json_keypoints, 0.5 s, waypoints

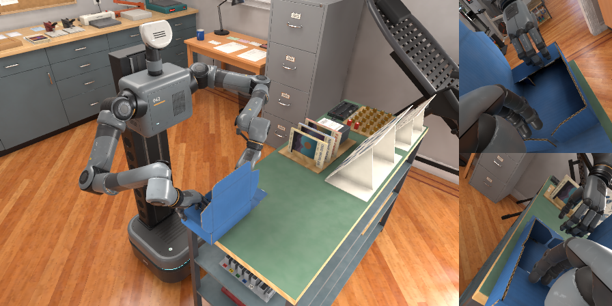R 521 -253 927, 3 8 -100, 10 99 9, 51, tips 17 16 123, 26 77 124, 6 90 127, -15 78 121. L 558 -13 947, 0 0 -100, -25 97 0, 45, tips 17 -16 123, 26 -77 125, 6 -77 125, -15 -78 121. Base. Camera 1149 -772 1786, -53 61 -59, 75 67 1
{"right": {"points": [517.9, -263.1, 1046.1, 517.8, -288.2, 923.6, 524.6, -218.2, 929.6], "thumb": [16.7, 16.2, 123.3], "index": [26.3, 76.8, 124.0], "middle": [5.6, 89.7, 127.3], "ring": [-15.3, 77.7, 121.0]}, "left": {"points": [557.5, -12.9, 1067.2, 549.5, 18.0, 947.1, 565.6, -44.9, 947.3], "thumb": [16.5, -16.1, 123.4], "index": [26.3, -77.4, 124.8], "middle": [5.6, -77.4, 124.8], "ring": [-15.4, -78.0, 121.4]}, "base": [0.0, 0.0, 0.000]}

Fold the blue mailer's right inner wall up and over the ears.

{"right": {"points": [522.1, -262.8, 1029.1, 519.5, -288.7, 907.5, 526.2, -223.6, 911.1], "thumb": [16.6, 16.5, 123.0], "index": [26.3, 77.6, 125.7], "middle": [5.6, 77.4, 124.6], "ring": [-15.5, 78.5, 121.0]}, "left": {"points": [559.2, -14.3, 1057.3, 550.8, 16.6, 937.2, 566.7, -46.1, 937.4], "thumb": [16.4, -16.3, 123.4], "index": [26.4, -77.3, 124.7], "middle": [5.6, -77.5, 124.7], "ring": [-15.7, -78.1, 121.4]}}
